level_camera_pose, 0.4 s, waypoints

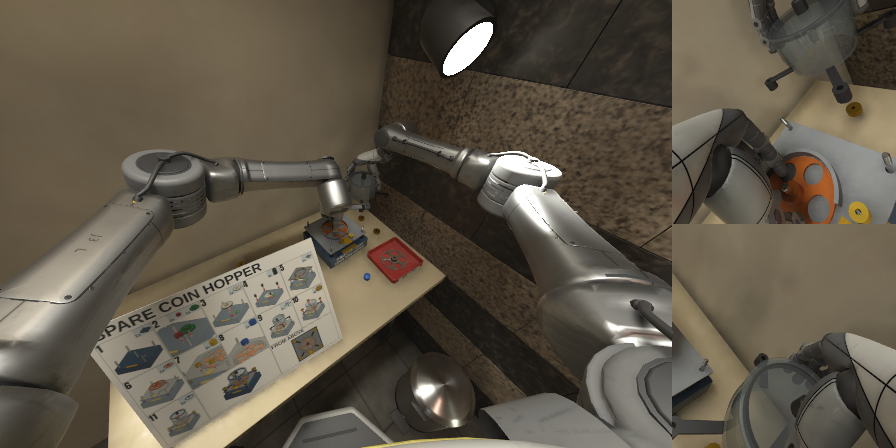R 100 484 715, 0 100 0, -82 0 57, 104, tips 9 -12 130, 26 114 132, 7 111 136, -11 112 131. L -6 552 556, 0 100 0, 18 0 -98, 25, tips 14 -22 134, 17 -79 135, 7 -47 80, -11 -44 71. Base. Head -10 44. Camera 646, 0 70 72, 100 0 0
R525621429500600500418500557104t500500500i500500500m500500500r500500500 L499638389500600500518500402025t500500500i500500500m500500500r500500500 B500500500 E500500

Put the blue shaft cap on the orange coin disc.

R525621429500600500418500557095t494510501i499488504m499488500 L501632386500600500518500402024t501500500 E500501
